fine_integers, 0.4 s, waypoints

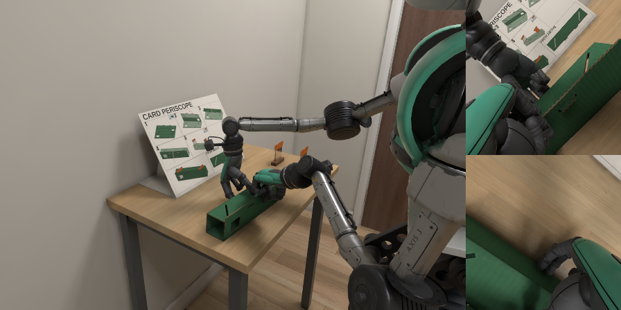R 486 -101 46, -71 13 -69, 68 -12 -73, 55, tips 15 8 124, 24 77 125, 6 78 125, -10 40 67, -19 35 61. L 418 -89 64, 32 -4 -95, -87 37 -31, 0, tips 21 -44 80, 18 -42 122, 6 -43 75, -9 -40 66, -20 -34 60. Base. Camera 126 661 530, 43 -82 -38, -88 -47 1
48553,-10123,4600,-18611,-15622,6650,5481,1450,785,12437,2363,7725,12517,633,7807,12493,-979,4007,6652,-1943,3503,6057,41845,-8899,6372,-16016,23886,-3115,0,2083,-4401,8021,1824,-4192,12227,641,-4341,7482,-950,-4026,6634,-2025,-3436,6050,0,0,0

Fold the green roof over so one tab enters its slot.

48938,-10245,4766,-18625,-15632,6650,5246,1452,838,12436,2360,7691,12584,634,7832,12503,-990,4022,6655,-1886,3496,6044,41391,-8773,6399,-16037,23891,-3061,0,2179,-4508,8132,1682,-4790,12492,620,-4371,7520,-998,-4036,6639,-2010,-3431,6050,-5,20,-5
